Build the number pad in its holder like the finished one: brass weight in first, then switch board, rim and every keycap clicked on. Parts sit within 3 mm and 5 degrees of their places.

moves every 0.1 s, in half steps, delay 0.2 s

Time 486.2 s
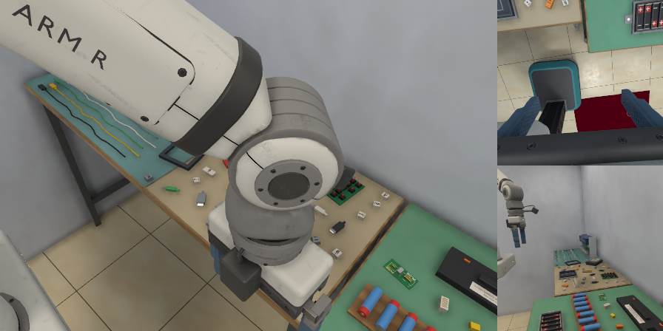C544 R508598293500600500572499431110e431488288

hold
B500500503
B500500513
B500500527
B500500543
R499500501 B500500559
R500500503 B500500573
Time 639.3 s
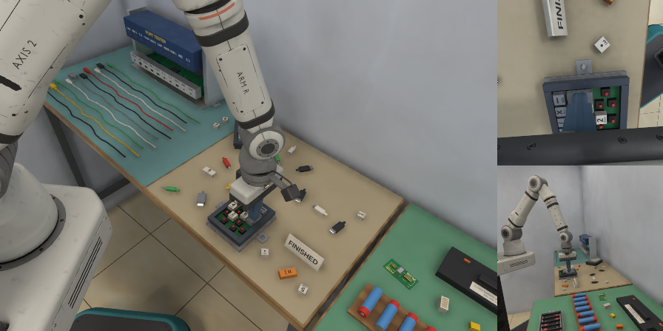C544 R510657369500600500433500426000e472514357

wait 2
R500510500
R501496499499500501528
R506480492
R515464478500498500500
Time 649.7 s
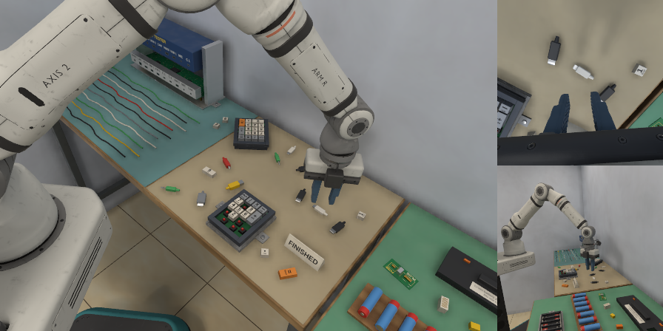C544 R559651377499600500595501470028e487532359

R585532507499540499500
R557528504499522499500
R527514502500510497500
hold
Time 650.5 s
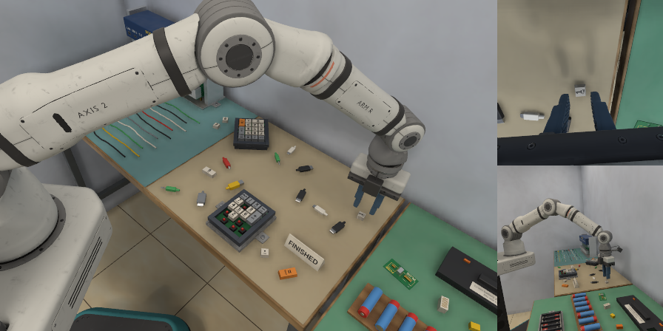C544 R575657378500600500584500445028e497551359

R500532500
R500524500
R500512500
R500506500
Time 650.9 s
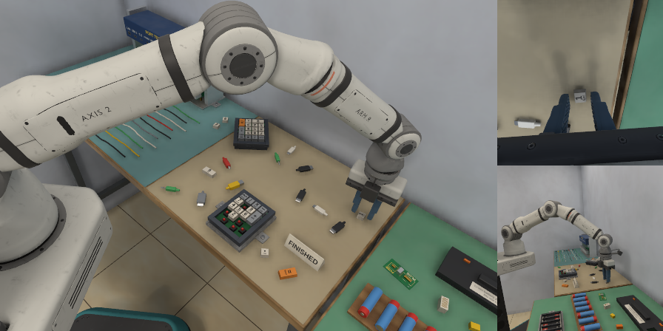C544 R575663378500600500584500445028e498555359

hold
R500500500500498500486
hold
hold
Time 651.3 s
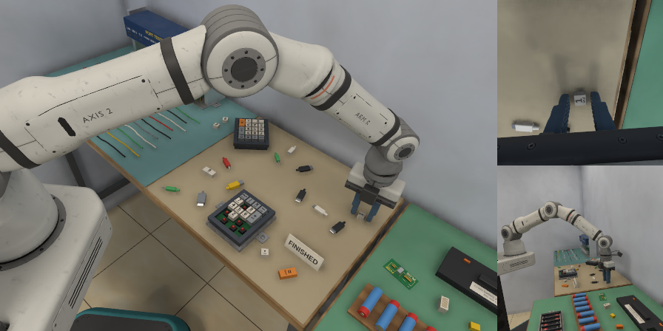C544 R575664378500600500584500446028e499555360

hold
R500500500500500500496
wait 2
R499478499500502500500
R494456500500506500500
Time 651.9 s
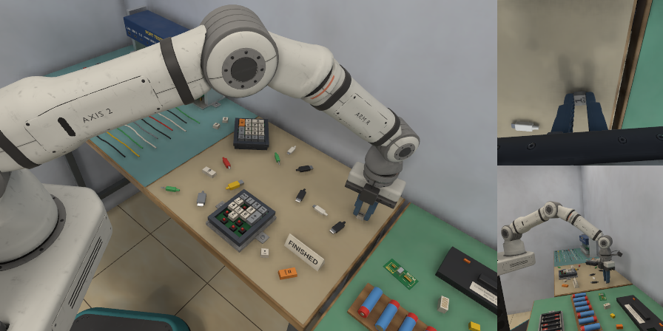C544 R575664378500600500584500446016e499555360

R479438498500518500500
R458434496501532501500
R435446496501544501500
R417466494499550501500
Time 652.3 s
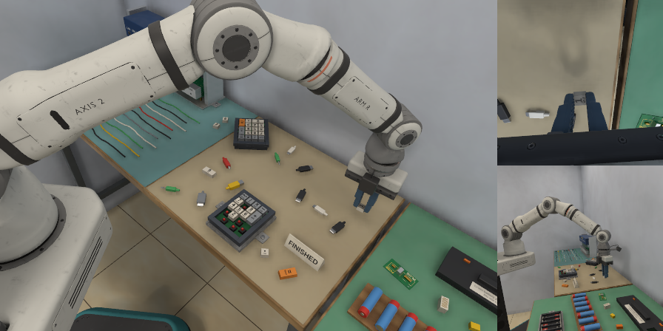C544 R570652377500600500576500435016e494544359

R408484494499556501500
R408494494499560501500
R408498494499562501500
R407500493501564501500
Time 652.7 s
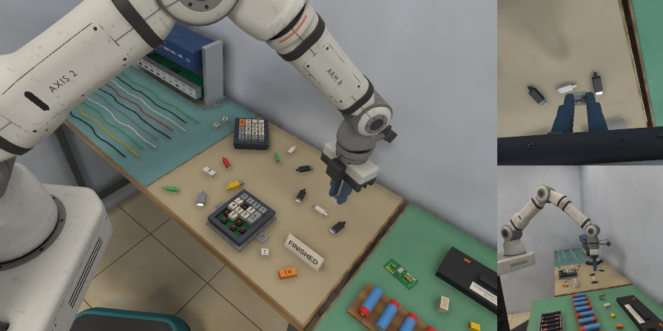C544 R552648376501600500544500410016e484528358

R407500493501566501500
R407500493499566501500
R407502495499566501500
R407504495500564500500
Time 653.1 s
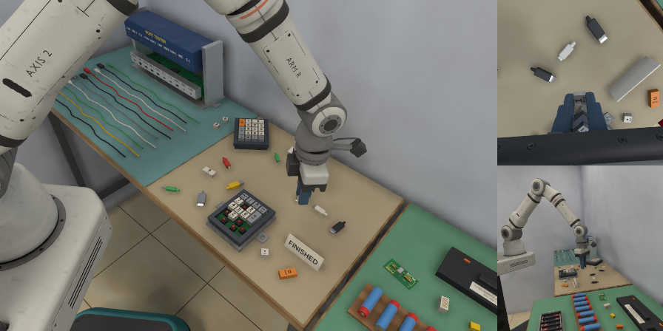C544 R532648375500600500497500400016e475517358

R407504493500560500500
R408508494500556503500
R410514493500550503500
R415518493500544500500
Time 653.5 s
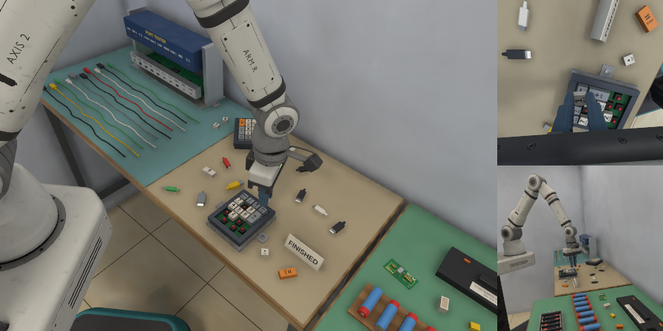C544 R511649374500600500453500412016e467510359

R431518494500530500500
R452518496500518500500
R477514500
hold
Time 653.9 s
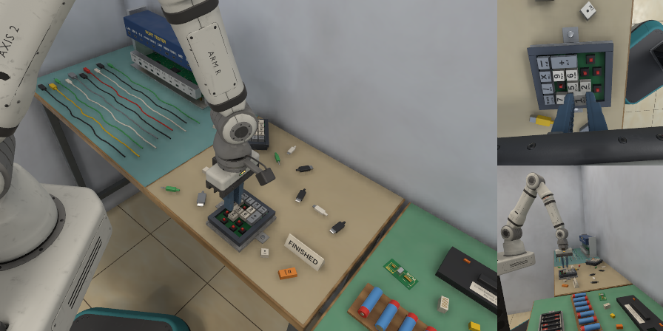C544 R496653373501600500433501425016e464508360

hold
R500498500
R500500500
R500508500
R500514500
R500514500
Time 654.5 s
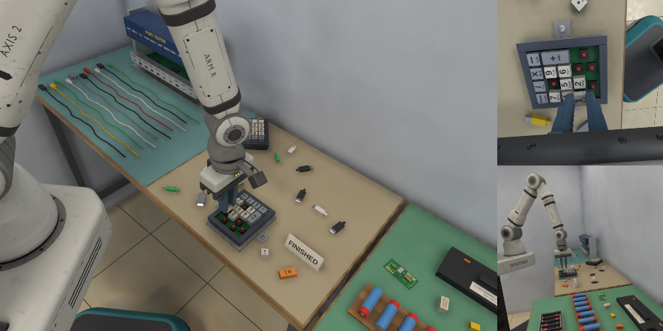C544 R496654373500600500433500426016e465509361

R500508500
R500504500
R500502500499500501510
R500502500499500501507
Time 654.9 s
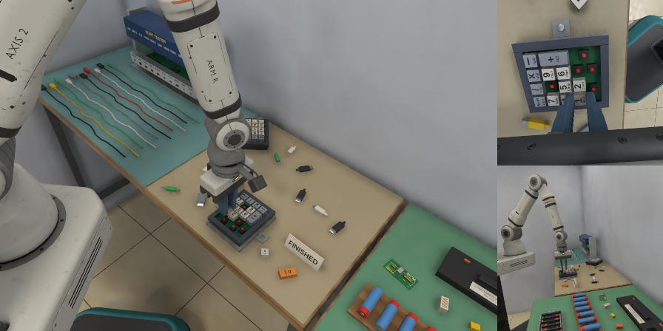C544 R496657373500600500433500426016e466511361

R500500500
hold
hold
R500494500
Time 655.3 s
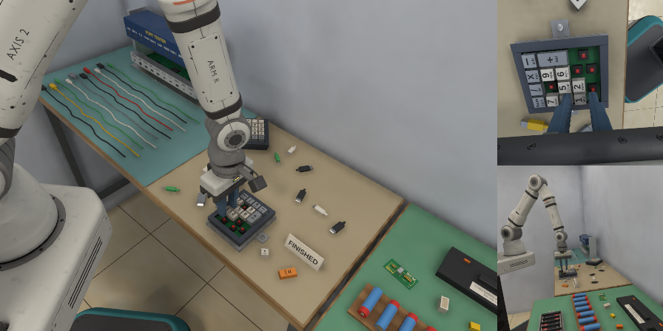C544 R496657373500600500433500426023e466511362

R500490500500500500477
hold
hold
hold
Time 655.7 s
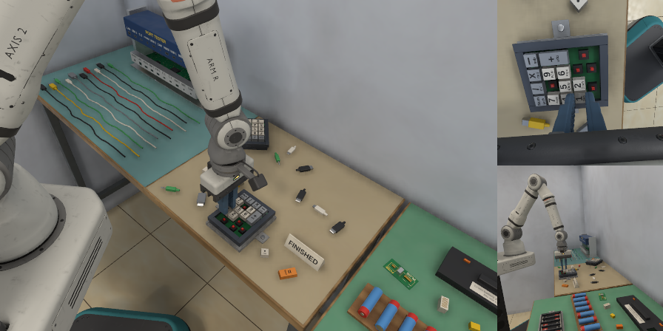C544 R495656373500600500433500426005e465510361

hold
R500506500
R500512500
R500516500
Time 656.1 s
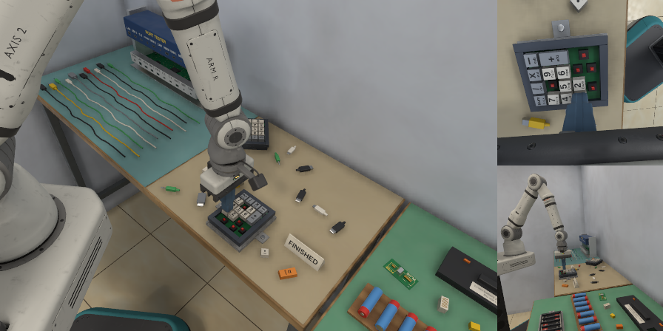C544 R495656373500600500433500426000e466510361

R500520500
hold
hold
R500508500
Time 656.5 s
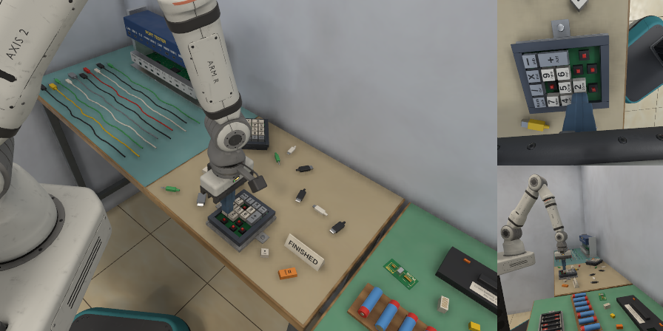C544 R496657373500600500433500426000e467511362

R500496500500500500528
R497480506
R491468520
R479470551500496500500
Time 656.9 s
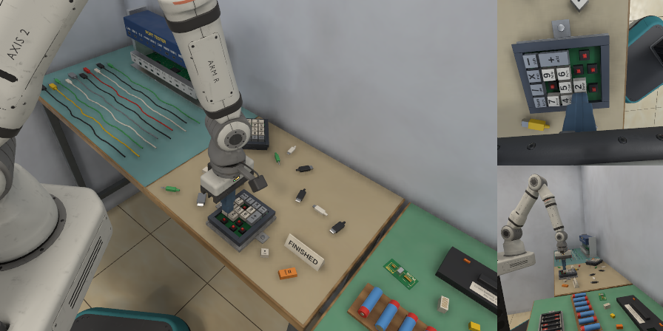C544 R495654374500600500433500426000e465510361

R469482583500494500500
R464494601500494500500
R460504605501492501500
R463518600501492501500
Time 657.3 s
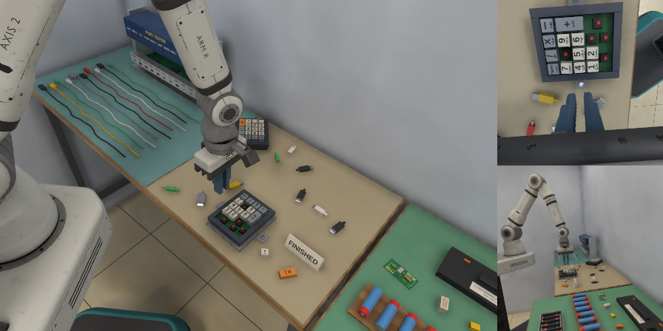C544 R490651389500600500436500423019e458507369

R466528591500494500500
R473532567
R482526542501498501500
R494514520
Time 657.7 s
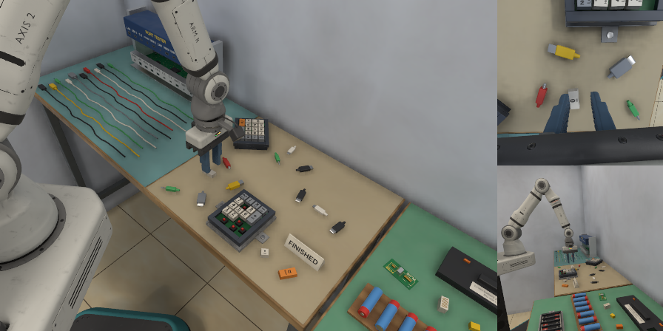C544 R483656408500600499439499421028e455513383

hold
hold
hold
hold
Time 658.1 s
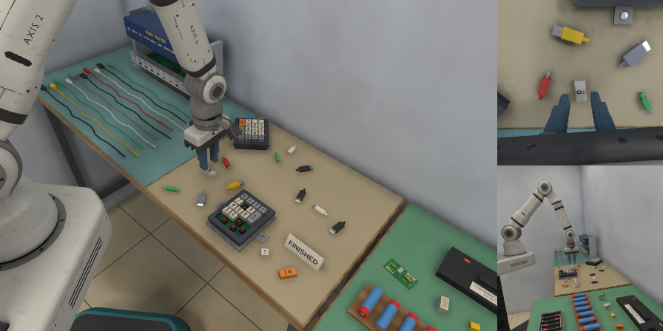C544 R482658411500600500439500420028e455514385

R501514499
R500526497
R500530497
R500524500
R500514500
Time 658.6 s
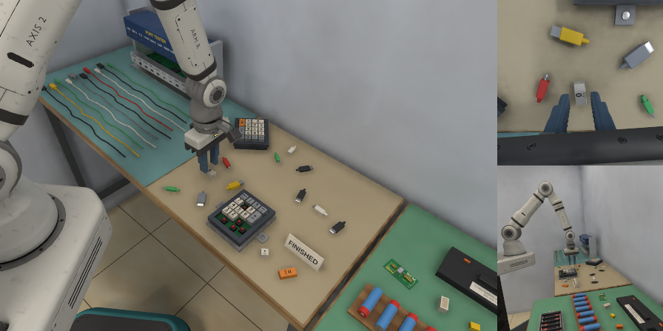C544 R482662411499600500440500420028e457517387

hold
R500500500
R500500500501500499486
hold
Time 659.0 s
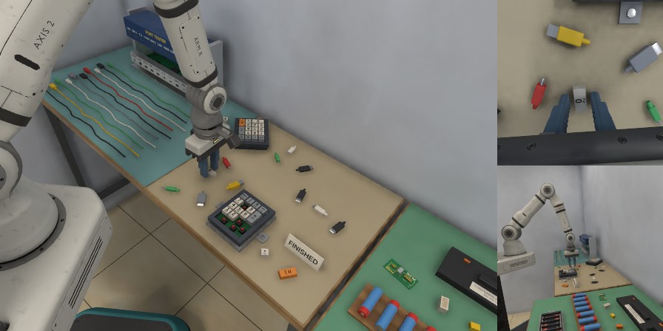C544 R482664411499600500440500420028e458519388

hold
hold
hold
R500500500500500500496
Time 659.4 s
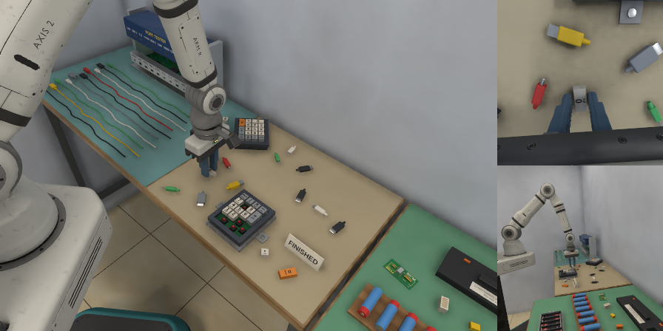C544 R482664411500600501440500420016e458519388

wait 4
R499476499
R502452493
R509436472500502500500
R517434448499504501500
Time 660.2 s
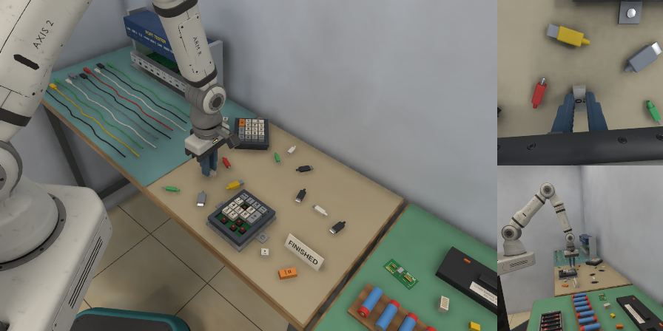C544 R482661411500600501440501420016e456515385

R521452427499506501500
R524476413500506500500
R529492406500506500500
R529502403499506499500
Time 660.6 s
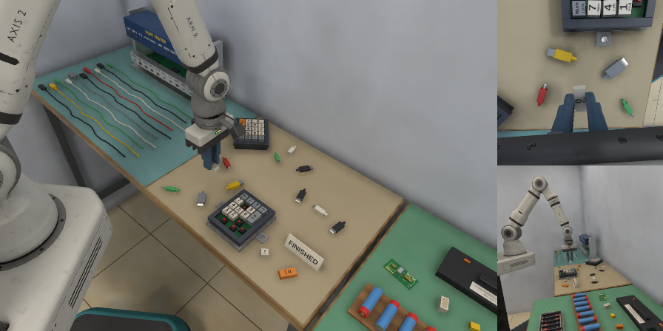C544 R485649398500600501437500422016e454506372

R527510404499506499500
R527516410
R523522428499504501500
R515522449
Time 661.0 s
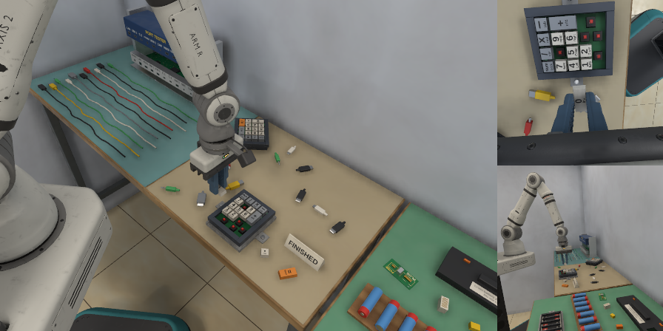C544 R492651375500600501434501425016e460506361

R508514473499500499500
hold
hold
hold
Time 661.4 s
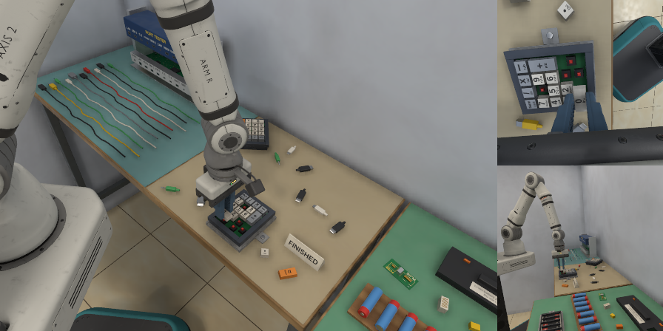C544 R494654368500600500433500426016e464508357

R500508500
R500516500
R500514500
R500508500
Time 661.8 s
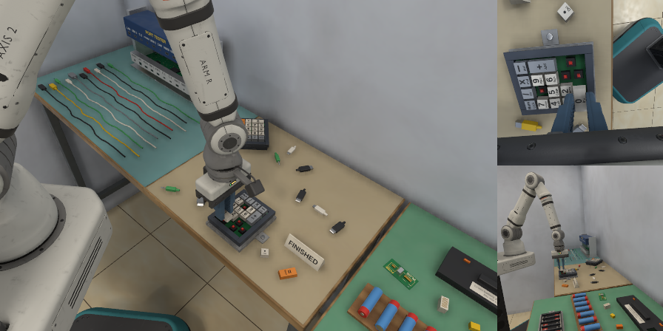C544 R494656368500600500433500426016e466509358

R500504500
R500502500500502500510
R500500500500502500507
R500500500500500500500
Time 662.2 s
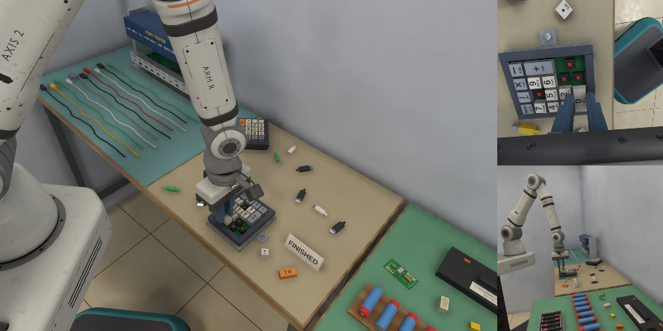C544 R494657368500600500433500426016e467510358

hold
hold
R500494500
R500490500500500500477
R500492500
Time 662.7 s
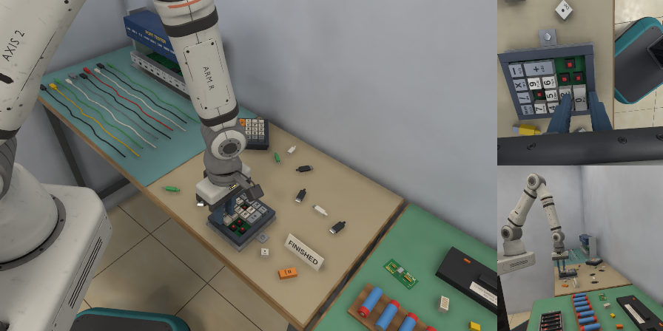C544 R494656368500600500433500426023e466510358

hold
hold
R500502500
R500506500
